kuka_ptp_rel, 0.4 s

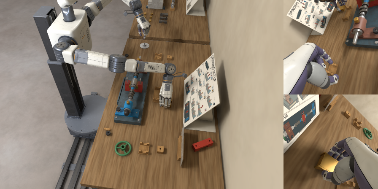R joints 89 10 -118 32 -101 89 -65, 722 -282 28, 1 0 -100, -1 -100 0, 39, tips 16 20 124, 21 73 125, 4 74 125, -13 73 122, -28 90 109. L joints 112 66 -103 119 96 -56 9, 490 201 192, 0 0 -100, -71 71 0, 17, tips 15 -24 124, 15 -70 126, 7 -43 74, -10 -40 66, -21 -39 59. Torso joints 636. Base. Camera 690 -1253 1145, -10 67 -74, 99 14 0

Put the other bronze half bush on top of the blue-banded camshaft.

R: PTP_REL {A1 8.15, A2 4.73, A3 0.99, A4 11.61, A5 0.99, A6 6.10, A7 2.68}
R: GRIP(24.5)
L: PTP_REL {A1 0.05, A2 0.14, A3 0.02, A4 0.16, A5 -0.03, A6 -0.02, A7 0.04}
L: GRIP(17.1)
